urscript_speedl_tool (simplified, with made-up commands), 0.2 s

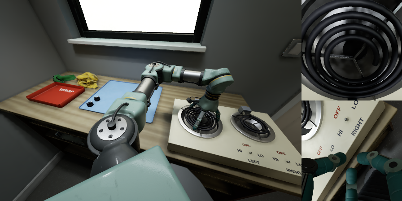R 494 372 70, 15 85 51, -23 53 -82, 20, tips 0 -18 147, 16 9 147, -15 9 147. L 278 435 365, 1 100 0, -35 0 94, 142, tips 0 88 143, 76 -43 143, -74 -42 144. Base. Head 64 40. Camera 1528, 0 64 76, 100 0 0

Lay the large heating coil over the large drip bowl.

right: speedl(in_tool([0.000, 0.000, 0.000, 0.00, 0.00, 0.00]), a=5)
right: rq_move(219)
right: set_thumb([0.000, 0.000, 0.000])
right: set_index([0.000, 0.000, 0.000])
right: set_middle([0.000, 0.000, 0.000])
left: speedl(in_tool([-0.014, 0.017, 0.001, 0.00, 0.00, 0.00]), a=5)
left: rq_move(0)
left: set_thumb([0.000, 0.000, 0.000])
left: set_index([0.000, 0.000, 0.000])
left: set_middle([0.000, 0.000, 0.000])
set_base([0.000, 0.000, 0.00])
set_head([0.00, 0.00])
